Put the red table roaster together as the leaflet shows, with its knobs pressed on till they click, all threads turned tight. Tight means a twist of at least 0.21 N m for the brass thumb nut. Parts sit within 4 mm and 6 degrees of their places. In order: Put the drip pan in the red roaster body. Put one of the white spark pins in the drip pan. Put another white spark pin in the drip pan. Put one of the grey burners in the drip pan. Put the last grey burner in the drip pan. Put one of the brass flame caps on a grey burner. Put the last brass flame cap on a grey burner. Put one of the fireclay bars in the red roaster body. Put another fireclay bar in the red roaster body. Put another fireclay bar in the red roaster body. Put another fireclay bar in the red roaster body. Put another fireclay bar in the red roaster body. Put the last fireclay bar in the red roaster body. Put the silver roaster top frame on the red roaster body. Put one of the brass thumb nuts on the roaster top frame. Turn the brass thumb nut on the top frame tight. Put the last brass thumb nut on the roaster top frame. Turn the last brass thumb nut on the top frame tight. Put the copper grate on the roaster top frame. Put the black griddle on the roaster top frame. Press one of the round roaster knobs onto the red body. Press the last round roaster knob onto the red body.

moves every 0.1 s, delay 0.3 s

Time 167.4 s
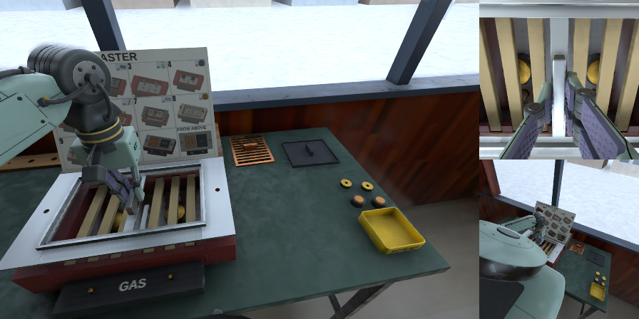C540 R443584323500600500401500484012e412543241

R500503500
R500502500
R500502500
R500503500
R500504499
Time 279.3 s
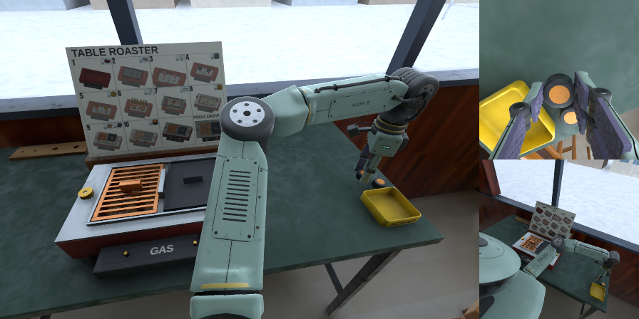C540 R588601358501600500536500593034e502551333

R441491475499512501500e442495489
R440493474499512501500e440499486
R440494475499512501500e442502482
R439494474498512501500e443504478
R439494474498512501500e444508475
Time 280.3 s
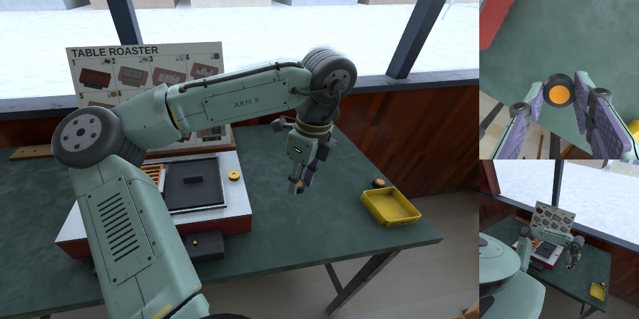C540 R530588334501600501570499571034e446547316

R440494474499512501500e458499436
R440494474499512500500e464500430
R440494474499512500500e471501426
R441494475499512501500e479497421
R440494475499512501500e489491415
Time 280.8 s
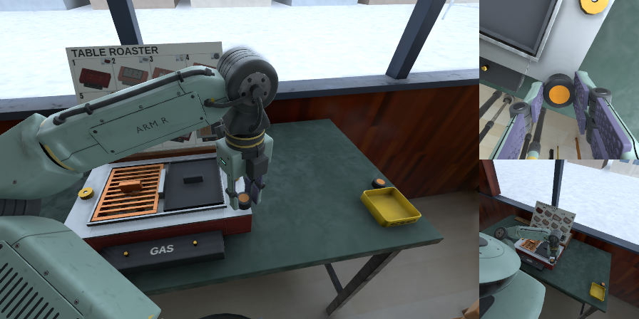C540 R498585320500600501585499553034e420548288

R440493474499512501500e496495418
R440494474499513500500e504496420
R440499475500513500500e509502427
R444506476500511501500e511506438
R454518481500509501500e513505451
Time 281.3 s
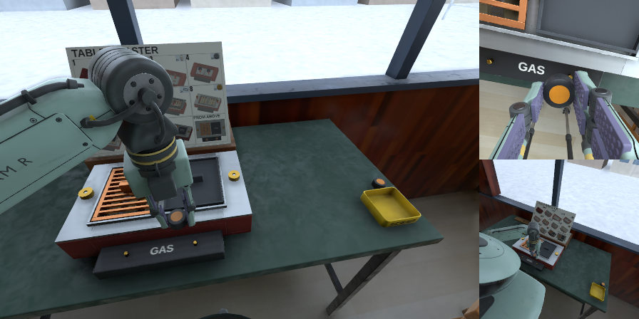C540 R466581307500600500595500533034e410547246

R466527486500507501500e509511465
R481531492500504501500e502517481
R493529498e498517493
R499518500
R500507500
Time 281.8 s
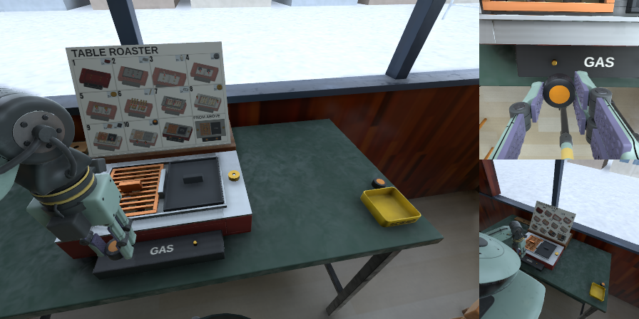C540 R442589297500600500599500516034e415551215

hold
hold
hold
R500501502
R499502504
R499502506
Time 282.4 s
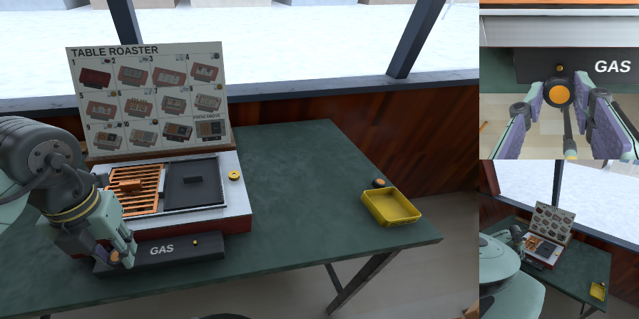C540 R441595297500600500599500516034e414556213

R499502506
R500502505
R500503505
R499503505
R499503505
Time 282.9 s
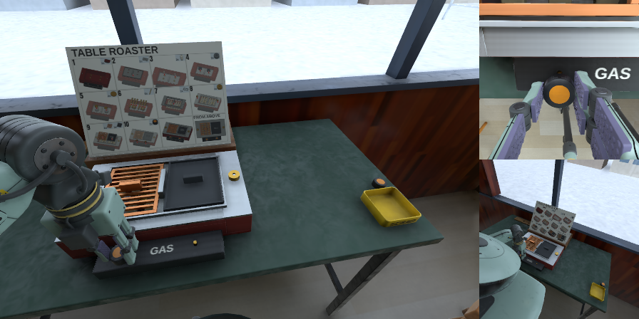C540 R441596299500600500599500516034e413556215

R499503504
R500503502
R500502501
R500502500e501498499
R500503500
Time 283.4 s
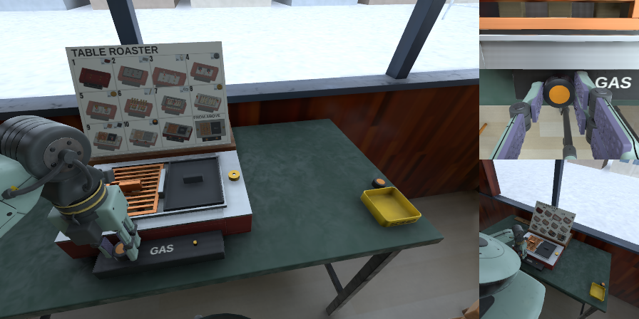C540 R440598301500600500599500516034e412556218

R500504500
R500504500
R500504500
R500504500
R500504500
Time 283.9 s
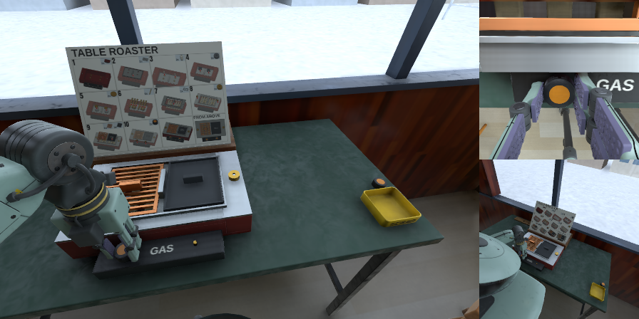C540 R440600302500600500599500516034e412556218

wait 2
R500504500
R500506500
R500508500
R500510500
hold
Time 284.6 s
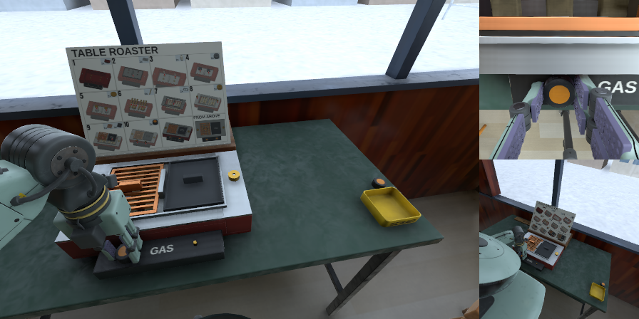C540 R440601302500600500599500516034e412558218

hold
R500507500
R500504500
R500501500
R501499500e501496499
R501498500
hold
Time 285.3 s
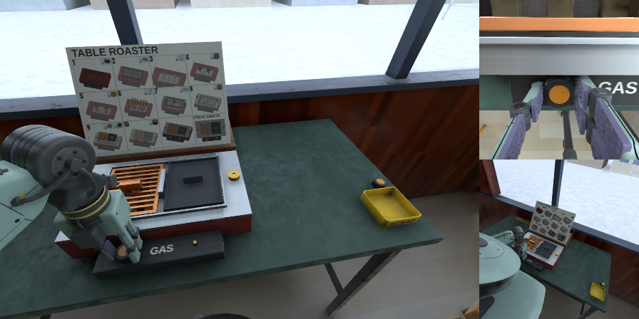C540 R440601302500600500599500516034e412558218

hold
R500500500
hold
hold
hold
R500500500500500500514
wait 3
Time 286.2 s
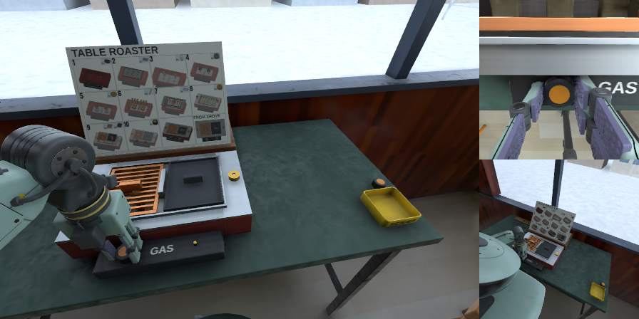C540 R440601302500600500599500516034e412557217

hold
hold
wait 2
R501488500
R501475500
R503463501e504480506
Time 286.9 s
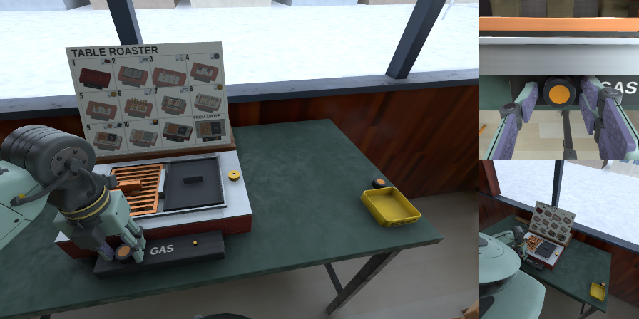C540 R440601302500600500599500516048e412557217

R508458503499500500508e505473509
R526465509e504470520
R544478516e503469530
R556491520e497480546
R560499521e495489556
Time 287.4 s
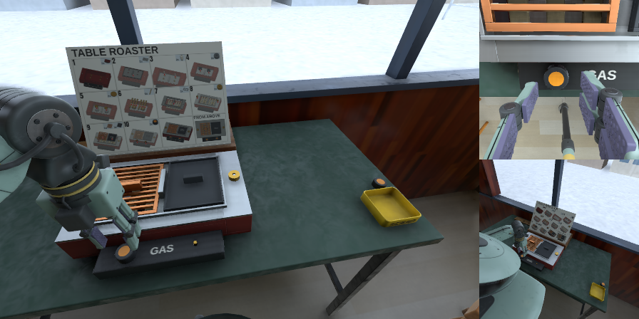C540 R442587302500600500599500516049e414550220

R563504522e497494565
R564505522e504490566
R562505522e509493570
R562505522e513500577
R561506522e519508580
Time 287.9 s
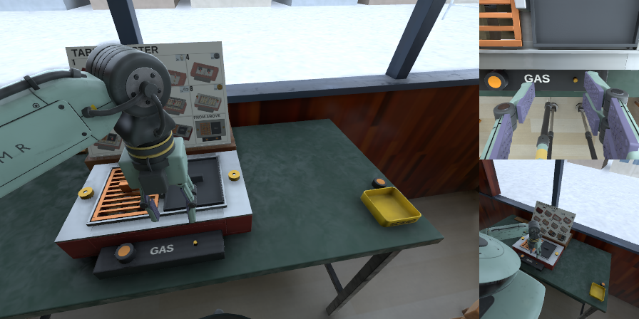C540 R471581312499600499599501516056e414539245

R564505522e527512581
R563505522e536507572
R563506522e543505565
R563506522e548505559
R564506522e552500550
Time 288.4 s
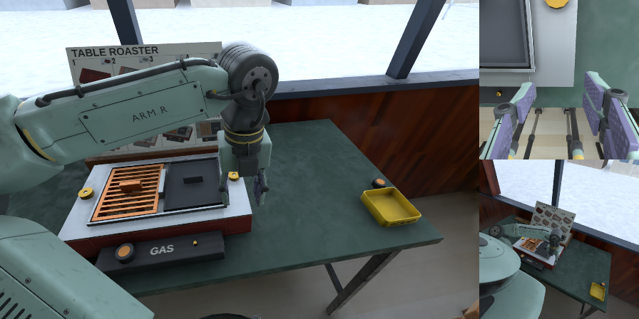C540 R504584323499600499599501516056e424539286

R563505522e554506546
R561505522e555510541
R563506523e558507534
R563506523e559501525
R562505522e559501519
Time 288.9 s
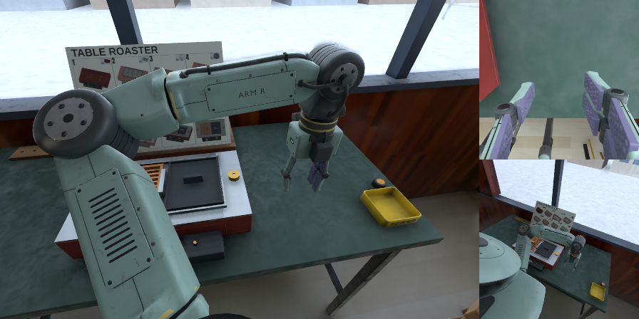C540 R537586334499600499599501516056e450540316

R561506522e560503515
R563506523e562505511
R563507523e564507507
R562509523e564510502
R557512521e561512498
